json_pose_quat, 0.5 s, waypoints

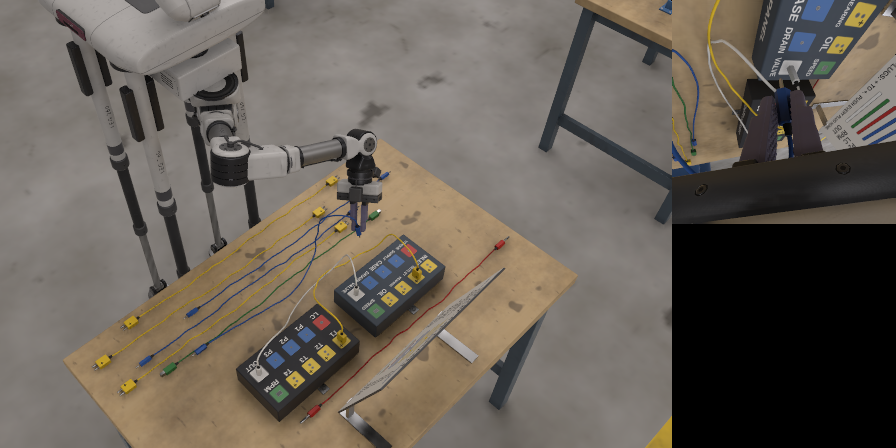R 714 76 196, 40 -40 -83, 85 49 17, 13. Base. Camera 1511 -815 1649, -45 45 -77, 70 71 1
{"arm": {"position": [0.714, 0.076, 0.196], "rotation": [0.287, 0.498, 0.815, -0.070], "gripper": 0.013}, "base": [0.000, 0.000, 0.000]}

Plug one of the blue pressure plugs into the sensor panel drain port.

{"arm": {"position": [0.788, 0.047, 0.125], "rotation": [0.276, 0.369, 0.880, -0.114], "gripper": 0.000}}
